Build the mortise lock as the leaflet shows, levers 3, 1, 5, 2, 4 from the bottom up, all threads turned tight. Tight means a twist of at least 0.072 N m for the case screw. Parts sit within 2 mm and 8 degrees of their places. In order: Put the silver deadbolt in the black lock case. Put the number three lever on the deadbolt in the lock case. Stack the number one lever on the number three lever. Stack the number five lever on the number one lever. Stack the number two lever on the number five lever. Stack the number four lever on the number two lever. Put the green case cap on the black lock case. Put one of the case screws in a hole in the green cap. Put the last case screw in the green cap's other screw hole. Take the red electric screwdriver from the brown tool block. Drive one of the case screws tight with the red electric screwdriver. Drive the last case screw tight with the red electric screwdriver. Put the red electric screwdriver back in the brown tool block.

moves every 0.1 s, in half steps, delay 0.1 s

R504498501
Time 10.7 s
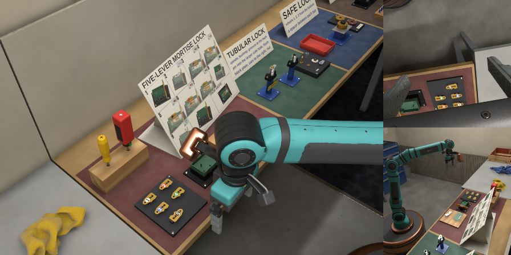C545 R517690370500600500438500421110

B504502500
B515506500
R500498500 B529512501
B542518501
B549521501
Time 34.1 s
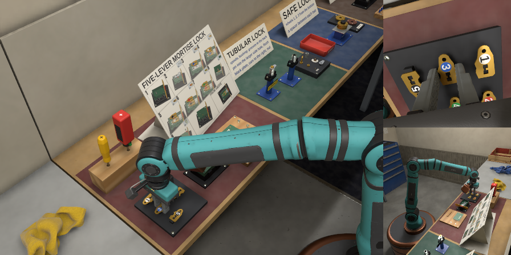C545 R470750414500600500425500566024

R504464501
R504448501
R509440506
R521446522
R536458539
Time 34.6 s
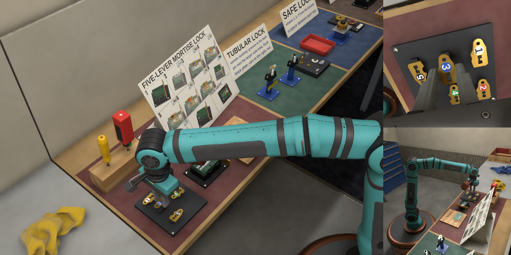C545 R472740415500600500425500566024

R554474562
R570488579
R579496593
R583498598
R583500598
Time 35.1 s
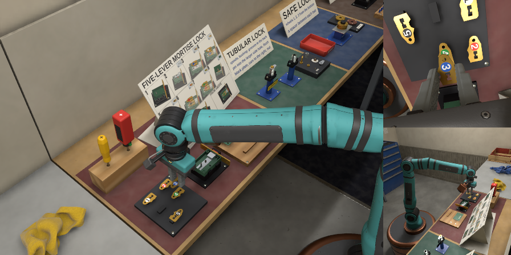C545 R486738432500600500425500566024

R583500596
R580502591
R571504581
R553510560
R534512538
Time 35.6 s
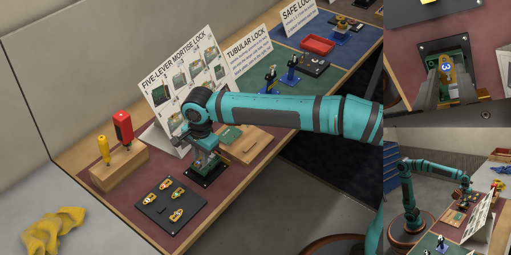C545 R502739452500600500425500566024

R517510517
R507504505
hold
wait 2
R502502500
R502506500
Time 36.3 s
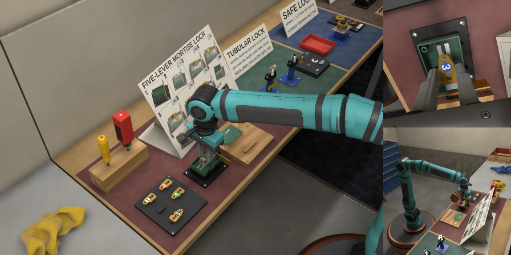C545 R504740454500600500425500566024

R502510500
R500512500
R500512500
R500510500
R502510500
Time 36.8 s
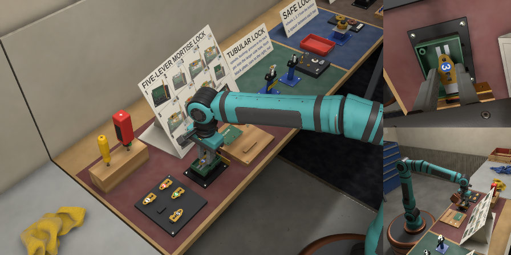C545 R504743454500600500425500566024

R502510498
R502512498
R502510498
R502506500
hold
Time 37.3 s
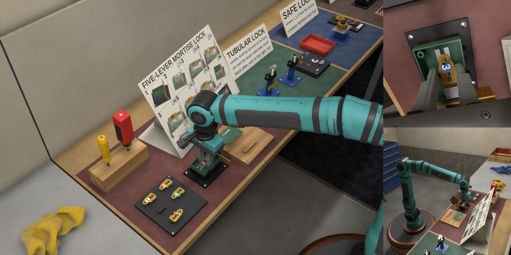C545 R504746454500600500425500566024

hold
R500498500500500502510
R500498498500500502504
R500496500
R497482504500500500500
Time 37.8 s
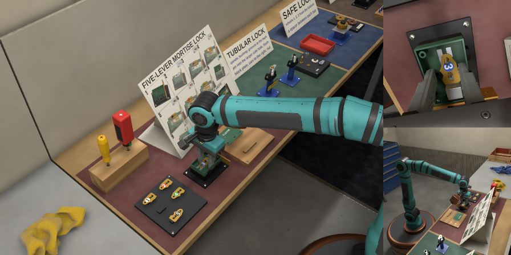C545 R504746454500600500425500566028

R500464498
R493446493
R482440485
R462454471
R444476458500500502510
